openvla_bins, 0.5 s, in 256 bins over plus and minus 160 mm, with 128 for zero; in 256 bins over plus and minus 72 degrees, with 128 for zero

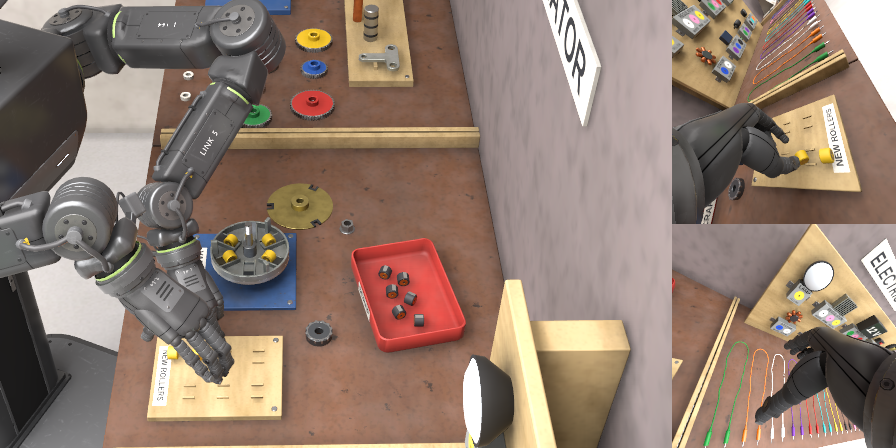R -168 139 1132, -2 71 70, 92 28 -27, 81, tips 13 -10 103, 18 89 104, 3 90 105, -11 90 102, -24 88 86. L -212 163 1497, -1 71 70, -48 -62 62, 13, tips 13 -22 104, 12 -57 106, 6 -37 62, -8 -34 56, -18 -32 50. Base. Camera 1235, 1 -71 -70

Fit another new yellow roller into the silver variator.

128 128 128 128 128 128 255 128 128 128 128 128 128 128 128 128 128 128 128 128 128 128 131 135 137 128 128 128 40 128 128 128 128 128 128 128 128 128 128 128 128 128 128 128 128 128 128
